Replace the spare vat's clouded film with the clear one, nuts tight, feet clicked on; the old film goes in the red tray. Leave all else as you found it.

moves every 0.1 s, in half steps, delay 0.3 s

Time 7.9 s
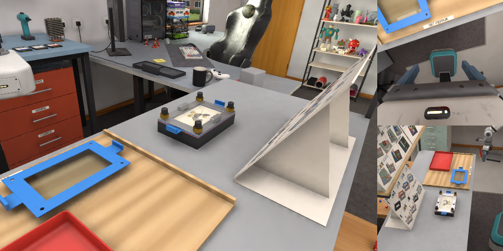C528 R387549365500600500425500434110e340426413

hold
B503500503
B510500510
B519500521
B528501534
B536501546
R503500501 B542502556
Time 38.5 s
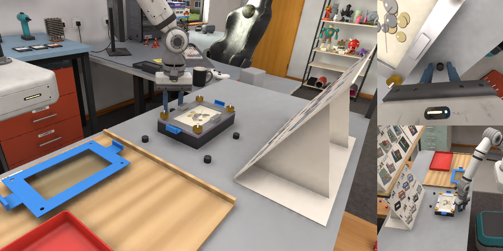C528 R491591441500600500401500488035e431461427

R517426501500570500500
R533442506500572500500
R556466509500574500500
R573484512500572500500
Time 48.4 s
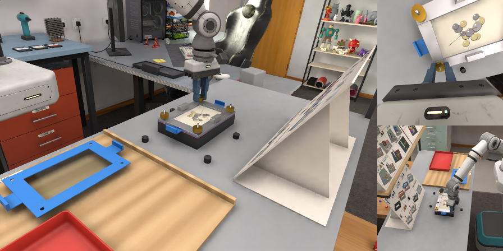C528 R512580443500600500437500422022e437469427

R498498501500384500500
R498498501500382500500
R498498501500382500500
R498498501500384500500
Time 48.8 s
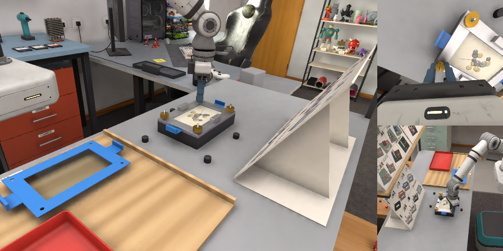C528 R512580443500600500518500402022e437469427

R500498500500384500500
R500498500500382500500
R500498500500382500500
R500498500500384500500
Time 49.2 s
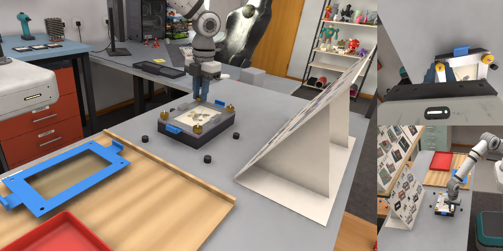C528 R512580443500600500586500449022e437469427

R500498500500384500500
R500498500500382500500
R500498500500382500500
R500498500500384500500
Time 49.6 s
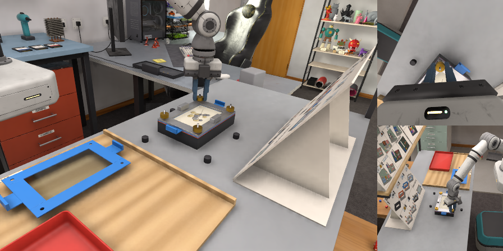C528 R512580443500600500591500541022e437469427

R500498500500384500500
R500498500500390500500
R500498500500430500500
R500498500500474500500
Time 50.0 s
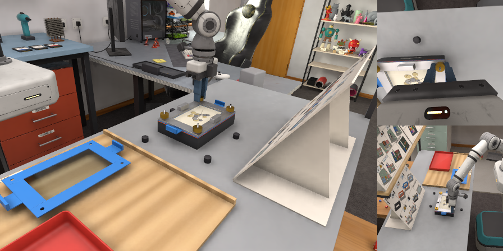C528 R512580443500600500538500592022e437469427

hold
hold
hold
hold
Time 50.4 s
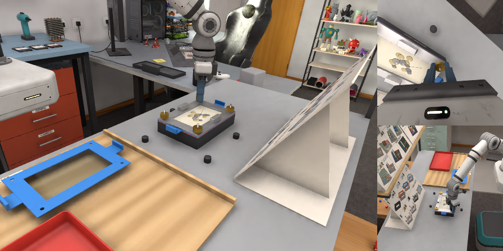C528 R512580443500600500498500600022e437469427

hold
hold
R500496500
hold
hold
R500496500500500500510
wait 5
R498502501500526500500
